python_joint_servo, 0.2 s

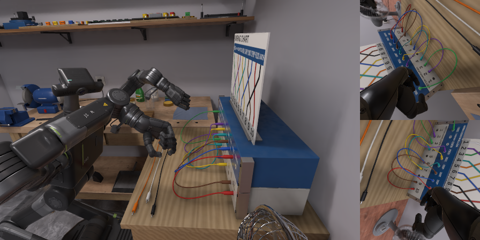R joints 151 46 -102 117 76 -86 -1, 520 -232 186, 45 -70 -56, 70 66 -26, 12, tips 17 28 106, 17 66 108, 7 44 74, -10 41 66, -22 39 59. L joints 149 51 -104 112 81 -69 -26, 562 227 186, 66 53 -54, -42 85 31, 12, tips 18 -28 107, 18 -66 107, 6 -43 74, -10 -40 66, -22 -39 60. Torso joints 136. Base. Camera 612 -694 513, -9 91 -41, 100 8 -4
right.servo_j([2.632, 0.806, -1.787, 2.051, 1.328, -1.500, -0.009])
right.gripper.move(0.012)
right.move_thumb(0.017, 0.028, 0.106)
right.move_index(0.017, 0.066, 0.108)
right.move_middle(0.007, 0.044, 0.074)
right.move_ring(-0.010, 0.041, 0.066)
right.move_little(-0.022, 0.039, 0.059)
left.servo_j([2.606, 0.886, -1.822, 1.959, 1.417, -1.206, -0.452])
left.gripper.move(0.012)
left.move_thumb(0.018, -0.028, 0.107)
left.move_index(0.018, -0.066, 0.107)
left.move_middle(0.006, -0.043, 0.074)
left.move_ring(-0.010, -0.040, 0.066)
left.move_little(-0.022, -0.039, 0.060)
torso.move(0.136)
base.move(0.000, 0.000, 0.000)

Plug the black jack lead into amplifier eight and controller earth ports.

right.servo_j([2.652, 0.794, -1.809, 2.086, 1.311, -1.573, 0.121])
right.move_little(-0.021, 0.039, 0.058)
left.servo_j([2.645, 0.851, -1.838, 2.046, 1.341, -1.327, -0.168])
left.move_thumb(0.018, -0.027, 0.106)
left.move_middle(0.006, -0.044, 0.073)
left.move_little(-0.021, -0.039, 0.060)
